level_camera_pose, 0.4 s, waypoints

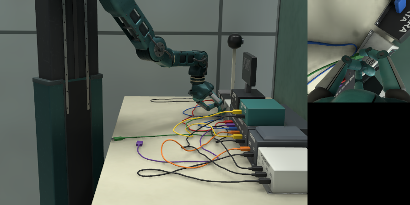R 276 456 1769, 65 76 1, 76 -65 0, 25, tips 0 29 106, 8 5 148, -20 11 152. Base. Camera 480, 0 23 97, 100 -1 0
R569614692565576501576435500025t500500500i500500500m500500500 B500500500

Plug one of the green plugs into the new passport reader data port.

R569614693561578491577438485010t500500499i487493492m516490492
